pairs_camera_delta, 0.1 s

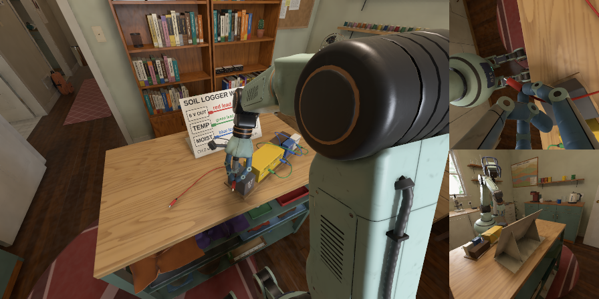R 34 98 568, -12 94 33, 29 -28 92, 13, tips 0 28 102, 7 2 144, -8 3 145. Base. Camera 1413, 0 -75 -66

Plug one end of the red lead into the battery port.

position x=+18 y=+10 z=-3 rotation rx=+0.0 ry=+7.1 rz=+5.6 grip=-13 thumb thumb_x=+0 thumb_y=+0 thumb_z=+0 index index_x=-12 index_y=+0 index_z=-6 middle middle_x=+11 middle_y=-1 middle_z=-6 | base forward=+0 left=+0 turn_left=+0.0
